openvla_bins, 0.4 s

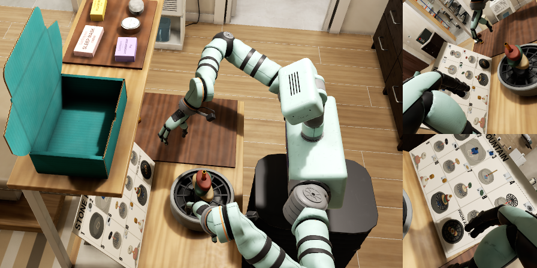R -89 13 1487, -4 65 76, -91 30 -30, 52, tips 13 8 104, 20 72 106, 6 72 105. L 3 232 1143, -5 63 78, 59 65 -49, 81, tips 13 10 103, 18 -89 104, 3 -90 105. Base. Camera 1345, 4 -63 -78

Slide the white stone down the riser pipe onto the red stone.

82 91 180 129 130 130 165 128 128 128 128 128 128 128 128 128 128 128 128 128 128 128 255 128 128 128 128 128 128 128 128 128 128 128 128
